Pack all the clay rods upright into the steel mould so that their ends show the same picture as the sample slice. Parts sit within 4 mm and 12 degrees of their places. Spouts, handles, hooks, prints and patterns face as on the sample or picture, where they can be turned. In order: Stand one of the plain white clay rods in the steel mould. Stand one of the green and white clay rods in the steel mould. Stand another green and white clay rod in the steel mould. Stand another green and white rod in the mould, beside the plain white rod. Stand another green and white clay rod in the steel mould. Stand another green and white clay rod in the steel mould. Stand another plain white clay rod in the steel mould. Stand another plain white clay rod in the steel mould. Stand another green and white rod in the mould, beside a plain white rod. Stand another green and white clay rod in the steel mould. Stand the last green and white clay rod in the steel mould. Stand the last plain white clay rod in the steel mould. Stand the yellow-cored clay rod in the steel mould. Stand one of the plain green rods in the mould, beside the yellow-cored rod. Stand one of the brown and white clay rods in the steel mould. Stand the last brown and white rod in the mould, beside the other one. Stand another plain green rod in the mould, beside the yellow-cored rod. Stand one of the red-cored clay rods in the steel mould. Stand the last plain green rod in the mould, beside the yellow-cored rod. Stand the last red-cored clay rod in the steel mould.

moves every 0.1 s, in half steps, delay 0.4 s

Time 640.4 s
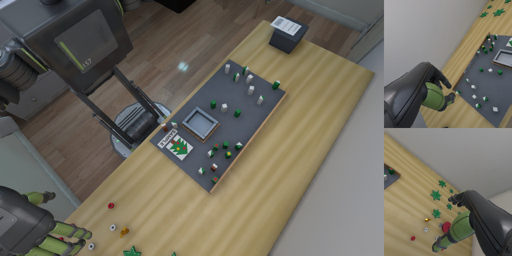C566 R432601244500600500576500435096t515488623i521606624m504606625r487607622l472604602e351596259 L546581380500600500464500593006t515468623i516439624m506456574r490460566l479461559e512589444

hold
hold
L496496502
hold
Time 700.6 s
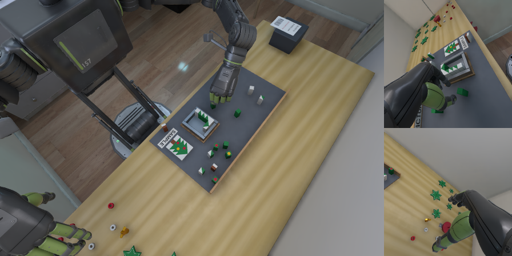C566 R432601244500600500576500435096t515488623i521606624m504606625r487607622l472604602e350595259 L525648345500600498543502590011t515471625i515434625m506456574r491460566l479461560e514610436

L569508534501482498500
L551508526501482498500
L532506518501484498500
L518504510500488500500e499496504
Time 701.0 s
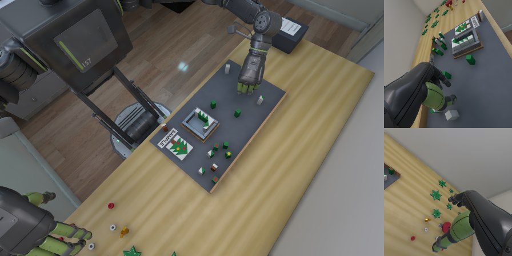C566 R432601244500600500576500435096t515488623i521606624m504606625r487607622l472604602e350595259 L546650355500600498530501595011t515471625i515435625m506456574r491460566l479461560e514610438

Le500494503
hold
hold
L499498502
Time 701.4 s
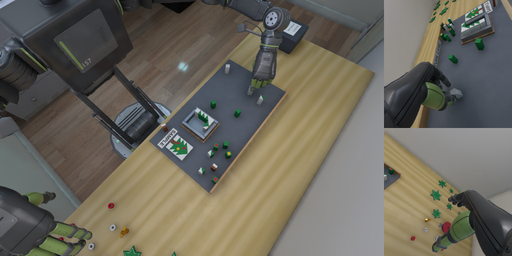C566 R432601244500600500576500435096t515488623i521606624m504606625r487607622l472604602e350595259 L553652358500600499521501598011t515471625i515435625m506456574r491460566l479461560e514610439

L499500502
L497506500501498498500
L494512498
L496514499
L497512500
